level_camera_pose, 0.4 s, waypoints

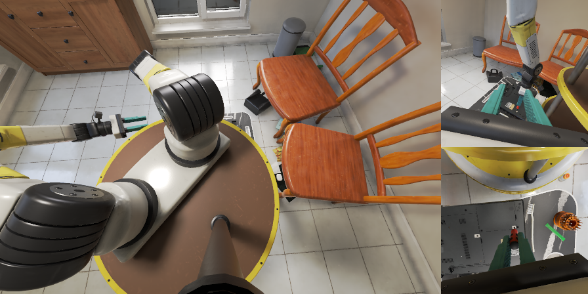R -105 991 444, 0 100 1, -97 0 -23, 16. L -392 669 397, 85 34 40, 43 0 -90, 40. Camera 1375, 0 93 36, 100 0 0
R474748361500600501403500477016 L402667349585534540543500410040

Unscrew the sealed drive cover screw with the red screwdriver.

R474748361500600500421500562000
